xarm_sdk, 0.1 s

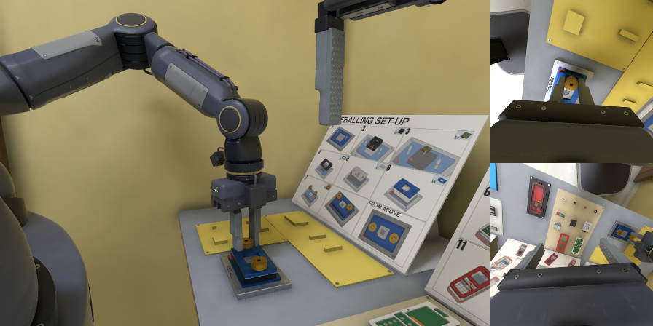R 336 -335 1078, 0 0 -100, 0 100 0, 110. L 439 -46 845, 1 0 -100, 98 -17 1, 25. Base. Camera 125 -402 1078, 65 74 -18, 75 -67 -2
right.set_servo_cartesian([335.7, -334.9, 1077.6, 179.9, -0.1, 180.0])
right.set_gripper_position(850)
left.set_servo_cartesian([439.0, -46.3, 844.8, 179.7, 0.0, 80.0])
left.set_gripper_position(193)
base.move(0.0, 0.0, 0.0)

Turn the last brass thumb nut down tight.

right.set_servo_cartesian([335.5, -335.1, 1077.7, 180.0, 0.0, 180.0])
left.set_servo_cartesian([438.0, -45.9, 844.3, 179.7, 0.0, 49.1])
left.set_gripper_position(0)
